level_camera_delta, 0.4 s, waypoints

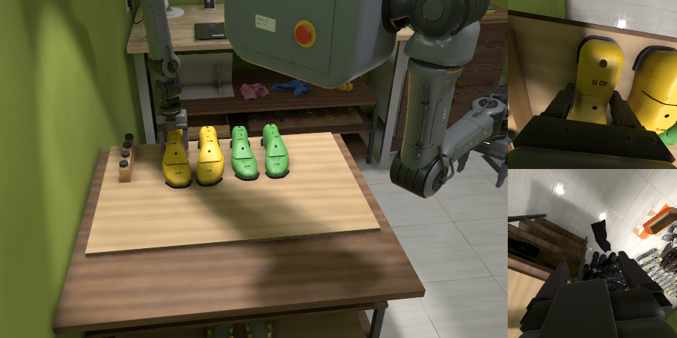R 602 730 1070, 0 100 0, 73 0 -68, 94. L -272 829 1399, 1 100 -1, 100 -1 7, 66. Base. Camera 892, 0 55 83, 100 1 0

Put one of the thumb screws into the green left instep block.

R500500500 L490449493500496500499 B500500500
